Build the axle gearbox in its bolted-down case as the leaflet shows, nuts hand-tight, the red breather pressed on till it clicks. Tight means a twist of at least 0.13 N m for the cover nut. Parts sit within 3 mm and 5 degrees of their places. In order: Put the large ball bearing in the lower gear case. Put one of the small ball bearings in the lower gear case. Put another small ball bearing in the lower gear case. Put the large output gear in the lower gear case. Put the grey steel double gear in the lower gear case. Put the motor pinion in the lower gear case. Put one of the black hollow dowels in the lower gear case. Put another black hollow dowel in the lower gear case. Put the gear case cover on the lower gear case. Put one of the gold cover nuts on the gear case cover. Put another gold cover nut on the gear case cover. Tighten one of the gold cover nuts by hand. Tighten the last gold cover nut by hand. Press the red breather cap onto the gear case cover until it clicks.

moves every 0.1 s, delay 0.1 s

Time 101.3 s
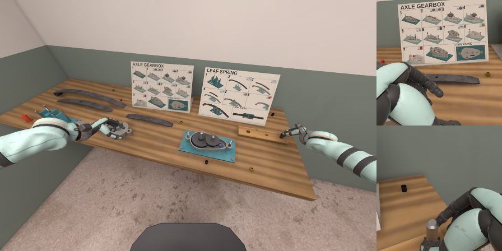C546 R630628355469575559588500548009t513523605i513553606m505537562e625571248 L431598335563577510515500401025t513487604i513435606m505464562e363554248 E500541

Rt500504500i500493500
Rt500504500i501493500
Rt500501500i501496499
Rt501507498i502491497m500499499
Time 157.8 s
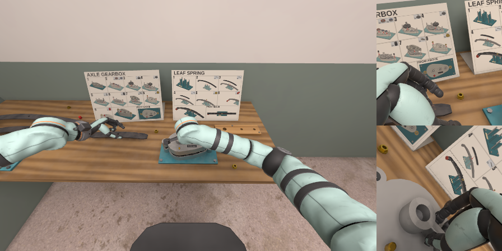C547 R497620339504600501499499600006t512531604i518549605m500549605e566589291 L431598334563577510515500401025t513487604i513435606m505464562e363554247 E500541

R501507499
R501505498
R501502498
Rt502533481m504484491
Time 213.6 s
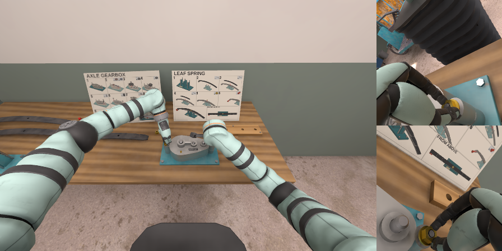C547 R528623337500600500547500588000t503532602i514548604m506538553e571608272 L473623338501600500453500588004t519473604i513450605m506463553e421568303 E500541

R496498498500494500500t509495501i499504500m500499504 L498499498500495500500t500501500i500499500
R496498499500471500500t508490502i498509501m500499507 L498499498500471501500t500501500i500499500
R496498499500452500500t509490502i498509501 L498499498500451500500t500502500i500498500
R498498499500444500500t509492502 L498499499500444499500t501502500i500498500
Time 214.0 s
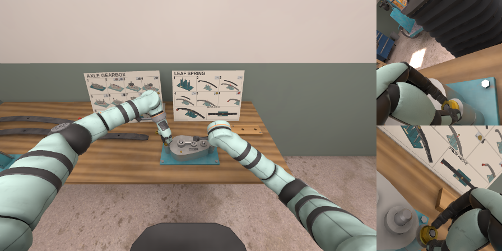C547 R528623337501600500510500599011t510523604i513556605m506536559e584601274 L473623338500600501423499564008t519476605i513448605m506463553e412570300 E500541

R499498499499443501500i500502500m499500502 L498498500500443499500t501503500i500496500
R500497500499443501500t501500500m499500502 L499498500500443499500i500496500e461494479
R501497500500444501500 L500499500500444499500i500497499
R501497500500446502500t498502499e507485507 L500499499500446499500i500499499
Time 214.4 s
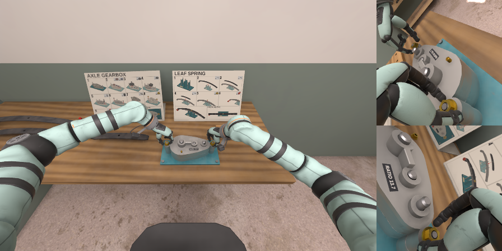C546 R528623337502600500431502573015t514520605i513558605m505536562e599590274 L473623339499600500401499484013t520479605i513443605m506463553e395567292 E500541

R501498500500447502500 L500498498500448498500t498500500m500500502e487498490
R500498500500446501500 L500498498500447498500t497500500i500500501m500501503e496517491
R499498499499444501500 L500498499501444499500t495500500m500500505
R499498499499443501500 L500498500501442500500t496500500m500500505
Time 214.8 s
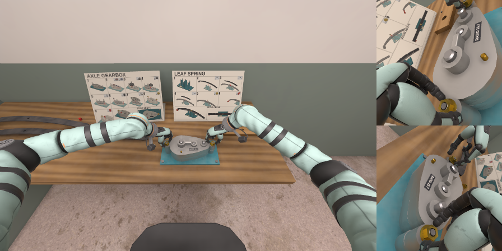C546 R528623337501600500400501499014t513521604i513558605m505536562e594585282 L473623338500600499444499417013t517479605i513442605m506463556e392571289 E500541

R499497499500449501500 L500497500501448500500t497500500m500500505
R499497499500470500500 L500497500502469500500m500500502
R500497499500490500500 Lt498500500m499500502
R500498498500498500500
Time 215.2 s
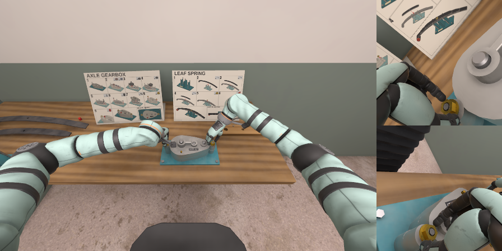C547 R528623337500600500412500453014t513521604i513558605m505536562e586581289 L473623338501600500489500401013t514479605i513443606m506463560e399576291 E500541

Lm500500502
Li499499500
Rt500499500 Lt500499500i500501500
R500498499500485500500t500504500i500496500 Lt500494500i500505500
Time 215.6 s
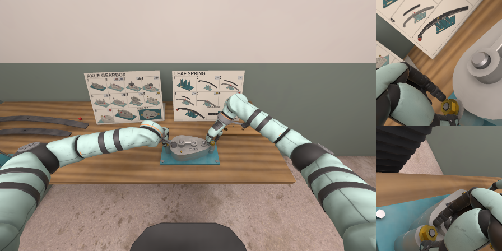C547 R528623337500600500412500453014t513521604i513558605m505536562e585581289 L473623339501600500489500401013t513479605i513443606m506463562e399576291 E500541

R500498499500462499500 L500498499500501500500i500506500
R499499499500462499500i500495500 L500498499500502500500t500495500i500506500
R499498499500479500500t500503500i500495500 L499499499500504500500t500498499i500503499
R500498498500491500500t500503500i500495500 L500499498500505500500t500490497i501509497m500500499
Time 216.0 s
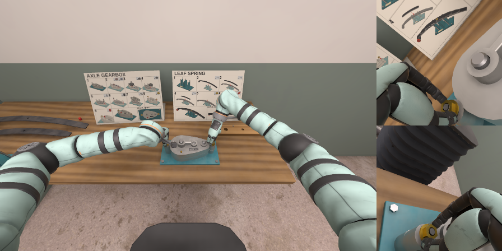C547 R528623337500600500441500419008t513525604i513553605m505536562e576576295 L473623338500600500486500401007t513475605i513448606m506463562e399575291 E500541

R501498498500494499500t500503500i500499500 L501498498500505500500t501483494i503516494m500500497
R501498499500495499500t500504499i501495498 L501498499500505500500t501480493i503519492
R500499499500496500500t501511496i502487495m500500498 L500498499500505500500i504520492m500500497
R500499498500512500500t501517494i503480492m500500497 L500499499500517500500m500500497
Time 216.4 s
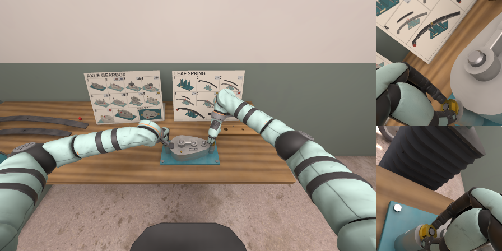C547 R528623337500600500448500415005t513526604i513551605m505536562e574575296 L473623338500600500478500402004t513473604i514449605m506463559e397575290 E500541

R500498499501537500500t501518493 L501499498500537500500t502481493
R501498499501553500500t502519493m500500497 L502499497500549500500t506481493m500500497
R502498499500557501500 L502499497500553500500t511483494i492516492
R501498499500558501500m500500497e535519470 L501498498500553500500t514484493i492517491m500500498
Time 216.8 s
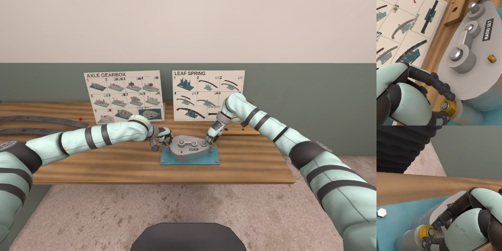C547 R528623337501600500405501469005t512526604i513550605m505537558e589582287 L473623338500600499422499437000t505469603i523453605m506463556e391568288 E500541

R501499499501558501500 L500498500501552500500t516484494i494517491m500500498
R501499500501558501500 L499499502501552500500t513484494i500516493m500500498
R500499499501557501500m500500498e517510480 L500499500500553500500t507484494i502515494m500499498
R500499498501557501500 L500499498500554500500t502483494i502516494
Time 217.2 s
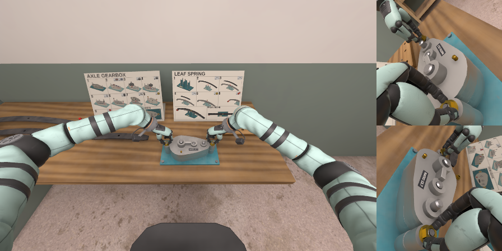C546 R528623338501600500415501553004t512526604i513550605m505537556e600587276 L473623339500600500401500512004t519472604i514448605m506463553e399569294 E500541

R500499498500558500500 L500499497500553500500t499482493i502519492
R499499498500558500500t504519493m500501498e480520500 L500499497500553500500
R499499499501558500500 L499499497500553501500
R499499499501559500500 L500498498501538501500t498482493
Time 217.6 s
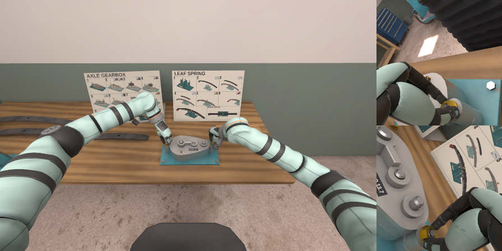C546 R528623337499600499487501599005t511526604i513550605m505538554e593595275 L473623338501600500440501580002t520471604i513450605m506462553e417569302 E500541

R499499499501558499500 L501498500501517501500
R498498499501542498500t506519493 Lt495483493
R498498499500519498500
Lt493483493
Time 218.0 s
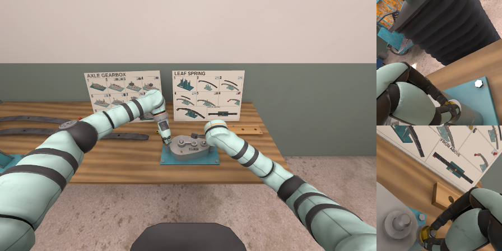C546 R529623337499600500546500589005t510527604i513550605m505538553e576604276 L474623338501600500453500588002t521471604i513451604m506462553e422568303 E500541

hold
Rt507518494i503483493 Lt495484494
R499498500500501499500t503509498i501492498 L501498500500501500500t496492498i501508498
R499498500500503499500t499500500i500501500 L501498500500502500500t501500500i500499500
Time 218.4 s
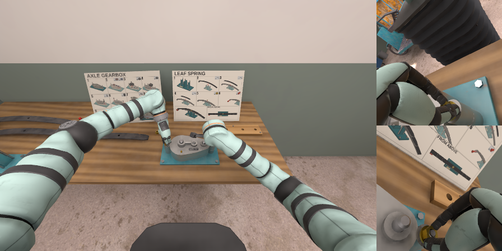C546 R528623337500600500547500588005t510526604i513550605m505538553e575605276 L473623338501600500454501589002t521471604i513451605m506462553e422568304 E500541

R499499500500488500500t500499500 L501498500500487500500t500501500
R499499500499463500500t500499500i500502500 L500499499500463501500t500502500i500499500
R500499499499448499500t501499500i500502500 L500499499500448501500t499502500i500499500
R500498498500443500500t501498500i500503500 L500499500500444500500t500503500i500498500
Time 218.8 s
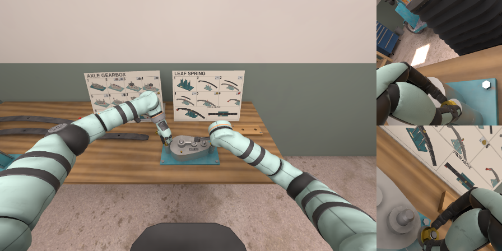C547 R528623337501600500504500600010t510523604i513553605m505538553e589596276 L474623338500600500419500559006t522473604i513447605m506462553e411570299 E500541

R500498498500443500500t500497499i500503500 L499498500501443499500t500503499i500497499
R501498500500443500500 L499498500501443499500
R501498500500444501500t500499500i499502500m500500502 L499498499500444499500t500501500
R501498500499446501500t501500501m500499506e502487508 L500499498500446499500t498502501m500501502
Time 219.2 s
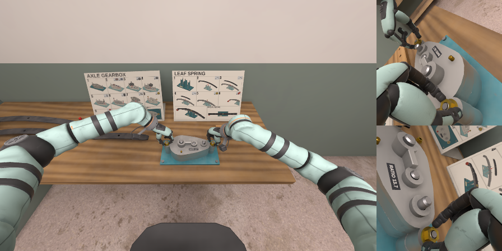C546 R528623337501600500427501569014t510521604i513556605m505538554e601586275 L473623339499600500402499478010t522476603i513444604m506462553e394568291 E500541

R501498500499447501500t502501501i500502500m500499506 L501499498501448499500t497502501i500500501m500501503e489501491
R500499500499445501500m500500504 L501498498501446498500
R499498499500443501500t501500500m500501503 L500497499501443499500e509522499
R499498499500443501500m500500502 L500498499501443499500
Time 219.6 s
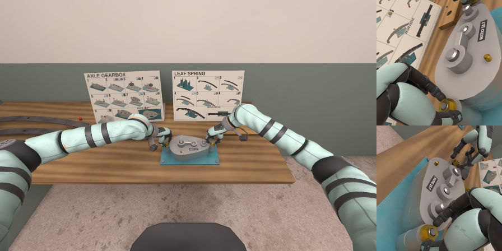C546 R528623337500600501400501493014t512521605i513558605m505537559e594583283 L473623338500600498449498414012t519478604i513443605m506463555e393572289 E500541

R499498499499454500500m500500502 L500497500502454499500
R499497499499476500500 L501497499502476500500t499500500m500500501
R500497498500492500500m500500502 L501497499t498500500m500500502
Lt497501500i500499500m500500504
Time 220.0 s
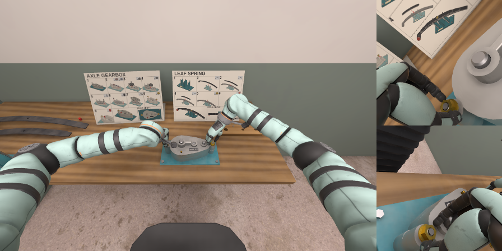C547 R528623337499600500412500453014t512521604i513558605m505537561e586579289 L473623338501600500490500401011t518478604i513444605m506463556e399576291 E500541

R500499498 Lt496501500m500500504
Lt496501500m500500504
hold
hold
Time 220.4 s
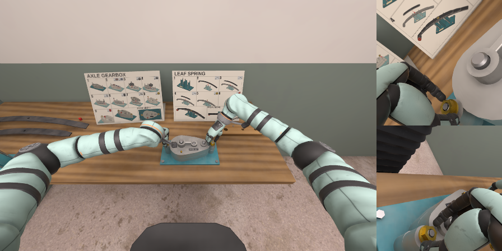C546 R528623337500600500412500452014t512521604i513558605m505537562e586579290 L473623339501600500489500401013t514478604i513443605m506463561e399576291 E500541

R500499499 Lm500500501
R500499499
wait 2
R500499498500475499500t501505500i500495500 L500499499500484500500t500496500i500505500
R500499498500454499500 L499499499500470500500
